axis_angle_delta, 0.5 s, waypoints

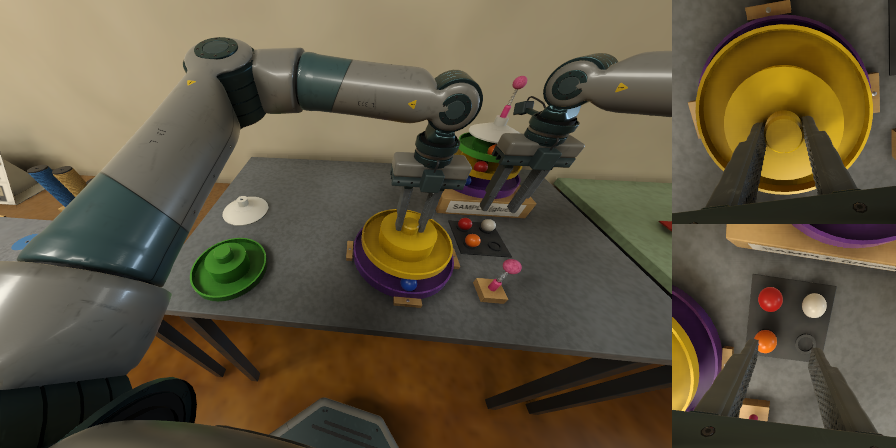R 645 -252 980, 1 -1 -100, 16 -99 1, 54. L 535 -48 966, 1 1 -100, 16 -99 0, 39. Camera 133 21 1325, 70 19 -69, 26 -97 0

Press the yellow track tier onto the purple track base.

right position: 0.2 0.0 -0.1; rotation: -0.23 0.97 -0.01 0.1
left position: -0.1 0.0 -0.1; rotation: 0.21 0.98 0.04 0.4; gripper: 3.0
